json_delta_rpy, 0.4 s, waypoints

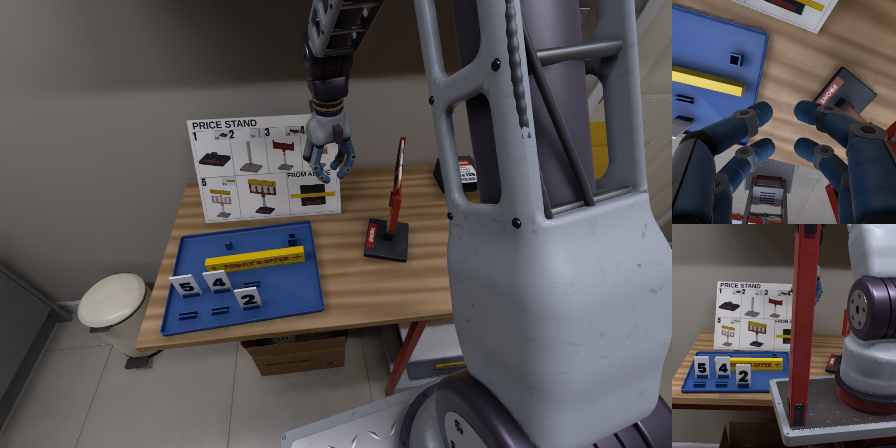R 769 16 1063, 1 -1 -100, 16 -99 1, 17, tips 18 -17 146, 18 17 147, -18 17 146, -18 -17 147. Base. Head -17 47. Camera 213 167 1505, 65 -19 -73, -29 -96 0

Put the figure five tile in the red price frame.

{"arm": {"position": {"x": -24.6, "y": 143.8, "z": -42.7}, "rotation": {"roll": 0.7, "pitch": 0.1, "yaw": 27.5}, "index": {"index_x": 0.0, "index_y": 0.2, "index_z": 0.6}, "middle": {"middle_x": 0.0, "middle_y": 0.5, "middle_z": 0.1}, "ring": {"ring_x": 0.0, "ring_y": 0.1, "ring_z": 0.0}}, "base": {"forward": 0.0, "left": -0.2, "turn_left": 0.0}}
